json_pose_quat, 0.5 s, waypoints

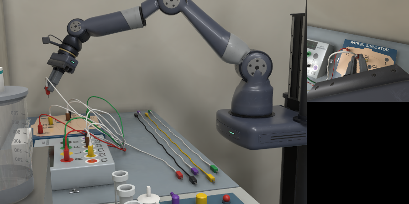R 758 -115 1037, 50 22 -84, 48 -88 5, 11. Base. Camera 718 1205 1237, -23 -95 -20, -97 24 -2
{"arm": {"position": [0.758, -0.115, 1.037], "rotation": [0.045, -0.927, -0.245, -0.279], "gripper": 0.011}, "base": [0.000, 0.000, 0.000]}

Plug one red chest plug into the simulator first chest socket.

{"arm": {"position": [0.756, -0.110, 0.954], "rotation": [0.069, -0.923, -0.206, -0.316], "gripper": 0.000}}
